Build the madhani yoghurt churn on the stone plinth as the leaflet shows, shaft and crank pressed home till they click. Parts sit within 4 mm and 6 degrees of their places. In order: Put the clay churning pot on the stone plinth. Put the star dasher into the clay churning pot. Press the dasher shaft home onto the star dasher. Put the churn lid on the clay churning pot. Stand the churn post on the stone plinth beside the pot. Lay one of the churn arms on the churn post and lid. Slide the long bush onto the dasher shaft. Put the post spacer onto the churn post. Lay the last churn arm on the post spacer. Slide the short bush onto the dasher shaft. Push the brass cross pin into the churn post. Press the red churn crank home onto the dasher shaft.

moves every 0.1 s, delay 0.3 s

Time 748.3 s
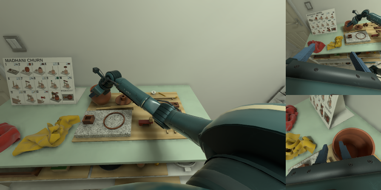C538 R427601382428565524532499595033e524584323 L400529248486551585593537493110e388563163 E468539

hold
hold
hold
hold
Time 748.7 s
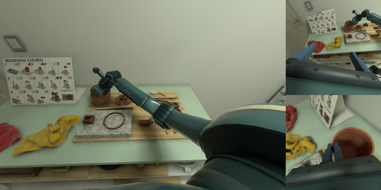C538 R427601382428565524532499595008e524584323 L400529248486551585593537493110e388563163 E468539

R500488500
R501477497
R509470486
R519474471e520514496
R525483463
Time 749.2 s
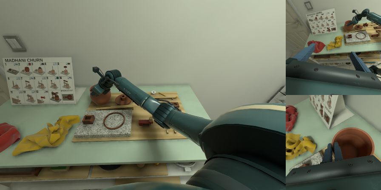C538 R427597381428566524532500595008e524583324 L400529248486551585593537493110e388563162 E468539

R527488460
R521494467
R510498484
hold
